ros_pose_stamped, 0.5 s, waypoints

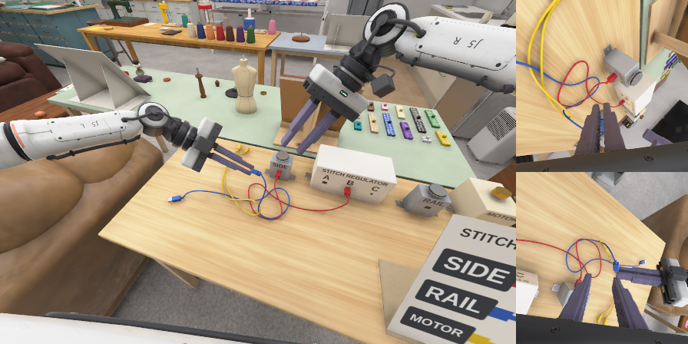R 511 -42 1053, -17 49 -86, -4 86 50, 38. L 500 75 964, 5 -80 -59, 75 -36 55, 7. Base. Head 6 48. Camera 148 8 1349, 66 7 -74, 11 -99 0
right_pose: {position: {x: 0.5107, y: -0.0422, z: 1.0532}, orientation: {x: 0.039, y: -0.963, z: -0.257, w: 0.075}}
right_gripper: {position: 0.0379}
left_pose: {position: {x: 0.5005, y: 0.0749, z: 0.9640}, orientation: {x: 0.807, y: 0.380, z: -0.166, w: 0.420}}
left_gripper: {position: 0.0069}
base: {forward: 0.0000, left: 0.0000, turn_left: 0.000}
head: {pan: 0.106, tilt: 0.839}

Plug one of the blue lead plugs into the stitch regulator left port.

right_pose: {position: {x: 0.4951, y: -0.0016, z: 1.0173}, orientation: {x: 0.071, y: -0.941, z: -0.305, w: 0.128}}
left_pose: {position: {x: 0.5166, y: 0.0366, z: 0.9886}, orientation: {x: 0.819, y: 0.290, z: -0.198, w: 0.455}}
left_gripper: {position: 0.0000}
base: {forward: 0.0000, left: -0.0001, turn_left: 0.000}
